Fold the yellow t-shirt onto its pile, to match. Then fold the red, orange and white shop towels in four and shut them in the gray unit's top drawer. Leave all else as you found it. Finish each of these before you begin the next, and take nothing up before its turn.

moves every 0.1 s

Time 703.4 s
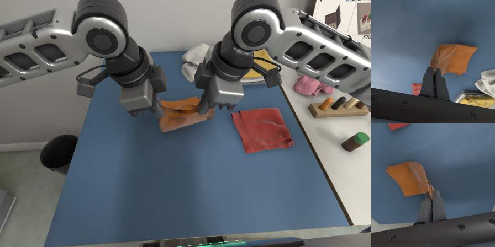C555 R511578320475596509507511401003e592551300 L487578318522597512493489599003e406539292 E495555

R500468517503500500500 L500468517503500500500
R501468517503500500500 L500468518503500501500
R501468517503500500500 L500468518503500501500
R500468517503500500500 L500469518503500500500
R501469516503500500500e496475508 L500468517503500500500
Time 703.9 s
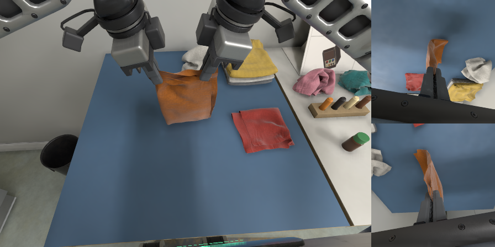C555 R511561329475596514507516402003e588542305 L487561327522596517493484599003e410530295 E495555

R504469513503500500500e505472504 L503468513503500500500e506479506
R508469509503500501500e507475501 L507469509504500500500
R510469507503500500500e509473499 L509469506504500501500
R510469507504500500500e506472499 L509469506503500501500
R509469507504500500500e505478499 L509469507503500500500
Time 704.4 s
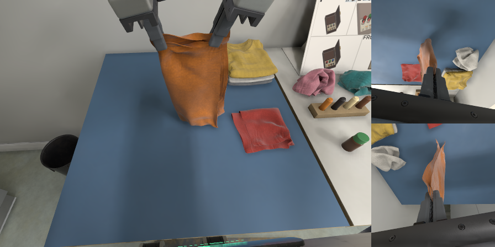C555 R515544333474595520507522403003e591527306 L491544332521595522494478597003e415520298 E495555

R511471505503500500500e506480497 L511471506503500500500e507491503
R517479502502500500500e514481492 L516479502503500499500e516487505
R523489498502501499500e520488488 L523489499502500499500e517489505
R527495496 L527494497502500498500
R527494496501500499500 L527494496
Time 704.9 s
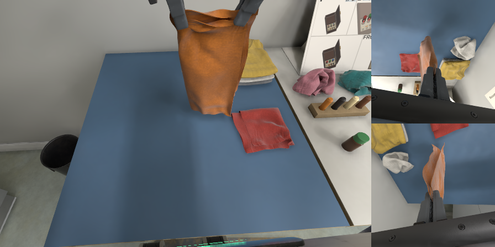C555 R526536333475594523507526404003e598520302 L502536332523594526493475596003e424514301 E495555

R527494496501500498500 L526494496501501498500
R527494496 L526494496501501498500
R527494496501500499500 L527494496502501497500
R527495496501500499500 L527495495502501497500
R529497494501501498500 L528497493
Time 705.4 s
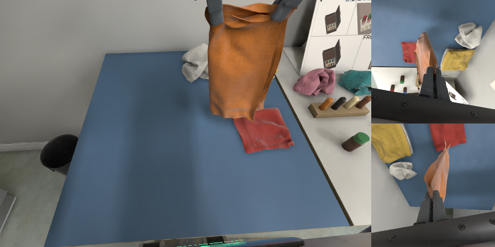C555 R540533331477594525507527404003e608520294 L516533329528592528494473596003e434512303 E495555

R530500490 L529500491500500498500
R530502489500500498500 L530501489500500497500
R530502489500500498500 L530502489501501497500
R530502489500501498500 L529502489501501498500
R531502489500501498500 L529501489500501498500
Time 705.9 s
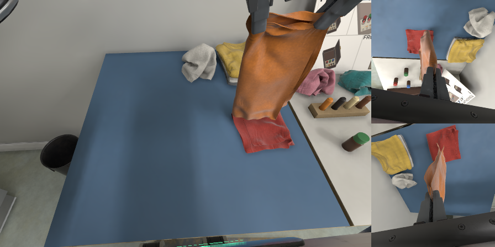C555 R557534325480595526507527404003e618522282 L532534323532591528494472596003e447511304 E495555

R531501489500501498500 L530501489500501498500
R529502489500500498500 L529502489500500498500
R523503490500500498500 L523503490500500498500
R517505492 L516505491e510498498
R513506493499501498500 L512506492499500499500
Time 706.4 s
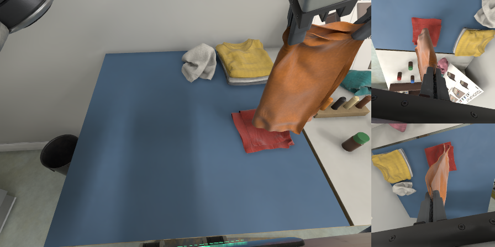C555 R569535320482595526507527404003e626522269 L545536318535590528493473596003e457510303 E495555

R513506492 L512506492499500499500
R514505492 L513506492
R513505492499500499500 L512505493499500499500
R508504495 L507503495
hold
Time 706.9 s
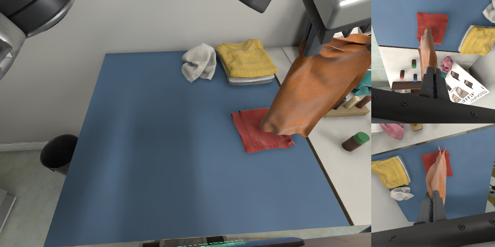C555 R574538316484596524507525404003e628522261 L550538315536590526493474596003e462511302 E495555

hold
hold
hold
hold
hold
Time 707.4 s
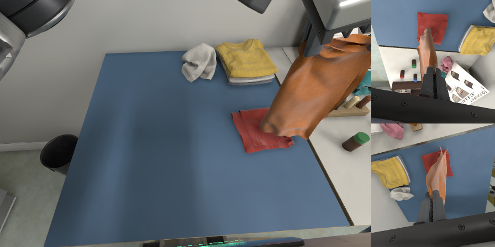C555 R574538317484596524507525404003e628522261 L550538315536590526493475596003e462511302 E495555

hold
hold
hold
hold
hold
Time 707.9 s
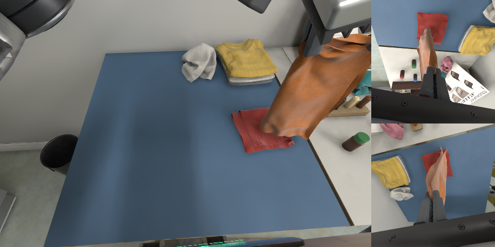C555 R574538317484596524507525404003e628522261 L550538315536590526493475596003e462511302 E495555

hold
hold
L499500500500499500500
L499500500499497500500
L499500499498493500500
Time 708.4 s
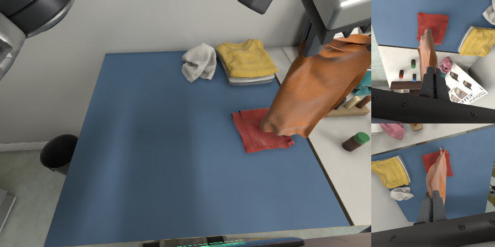C555 R574538317484596524507525404003e628522261 L550538315535590526490476596003e462511302 E495555

R501501501 L499501498497490500500
R501502501 L498501498496488500500
L498501498496487499500
R501502500 L498501497495486499500
L498501497495485500500
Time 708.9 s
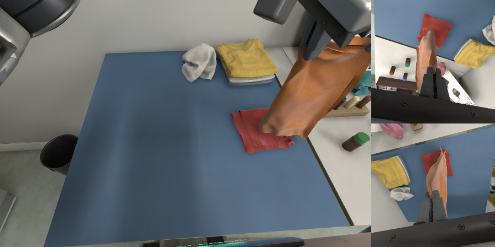C555 R574538317484596524507525404003e628522261 L549539314530591527468483593003e464510302 E495555

R502501501 L498501498496486500500
R502501501 L497501498496489500500
L497501499497492500500
R502501500 L498500499498494500500
hold
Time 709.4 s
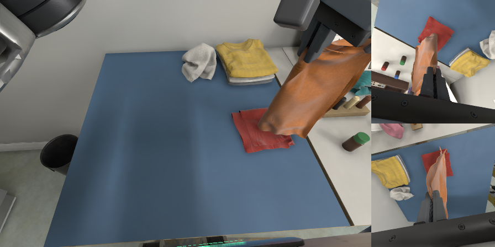C555 R574539317484596524507525404003e628522261 L549539313527592527454488588003e465510301 E495555

hold
hold
hold
hold
hold
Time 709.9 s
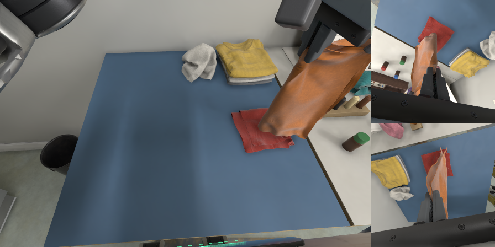C555 R574539317484596524507525404003e628522261 L549539313527592527454488588003e465510301 E495555

hold
hold
hold
hold
hold
hold
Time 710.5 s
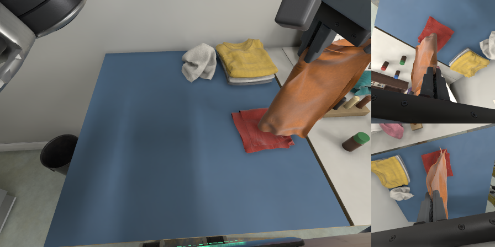C555 R574539317484596524507525404003e628522261 L549539313527592527454488588003e466510301 E495555

hold
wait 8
R501504496 L497503497501504501500
R500507491 L497506493501508501500
R500508488499500499500 L497508491502510501500
R499508488498500499500 L497508492502510501500
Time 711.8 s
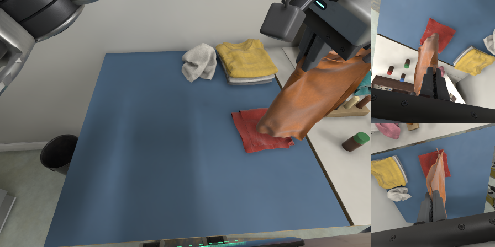C555 R573541313484596523507525403003e629522258 L549542310529592526464486592003e464512302 E495555

R499508492 L497508495502509501500
R499508496 L497508497501508500500
R499509497499500500500 L498508498501508500500
R499509499498500500500 L497509499501507500500
R499510505 L497510505501506500500
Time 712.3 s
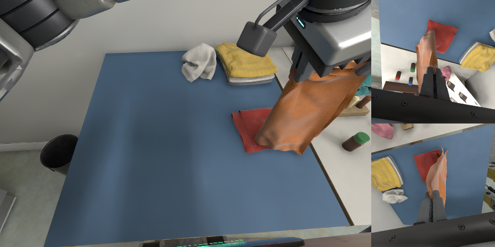C555 R572546312484596521507522403003e630522255 L548546309533591524477484596003e461515303 E495555

R499512510 L498512511501505500500
R500514513 L498513515501504499500
R500514514 L498514515502504499500
R500513514 L498513515502504500500
R500513514 L498513515502504500500
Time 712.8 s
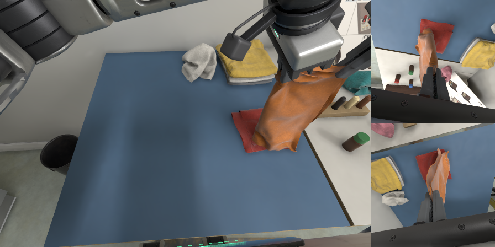C555 R572552318484597521507522403003e629524259 L547553317536590523484481597003e458520304 E495555

R500515516 L498515517502504500500
R499517518501500499500 L498517518502503500500e494506501
R499517520 L498517519501503500500
R500517520 L498517519502503500500
R500518520501501500500e496503511 L498517520502503500500
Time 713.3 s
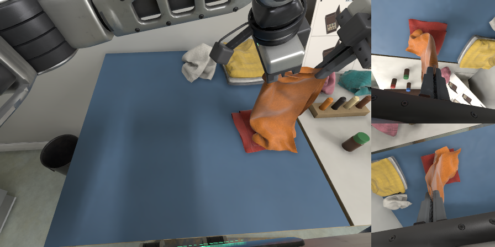C555 R571561328484596521507522403003e627527264 L546562326537590524489478597003e455524304 E495555

R499518519 L497517520502503501500
R499517519 L497517520502503501500
R500517519501500499500 L498516519502503500500
R500517519 L498516519
R500516519 L497516519
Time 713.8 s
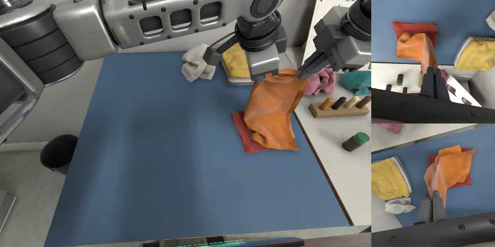C555 R570570338484596522507524403003e625529270 L546570336538589524494476597003e455529304 E495555

R500516519 L498516518
R500516518 L498516518501500499500
R500516518 L498515518
R500515517 L497515517
R500513514501500500500 L498513514
